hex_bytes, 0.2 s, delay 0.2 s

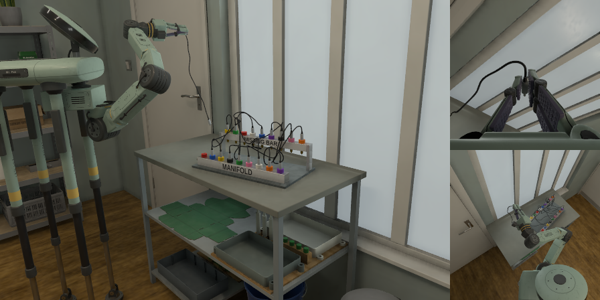R -195 -75 1820, 89 4 46, 29 -82 -50, 11. Base. Camera 1313, -1 27 96, 100 4 0

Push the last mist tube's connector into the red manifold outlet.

800800800800800800FF0800800800
